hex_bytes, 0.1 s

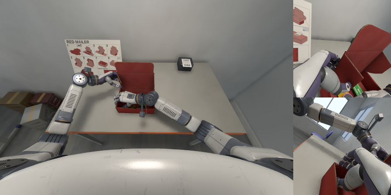R -169 547 315, -55 83 8, -81 -56 17, 36, tips 15 21 124, 21 72 125, 4 73 125, -13 72 121, -28 75 109. L -161 467 433, 84 50 -19, -23 1 -97, 45, tips 15 -15 125, 21 -75 125, 4 -75 126, -12 -75 122, -27 -78 109. Base. Head 0 56. Camera 1406, 0 83 56, 100 0 0

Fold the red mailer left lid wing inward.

800800800800800800A408008008008008008008008008008008008008008008008097FB8068128147F58F180080080080080080080081E80080081D800800818800800800800800800
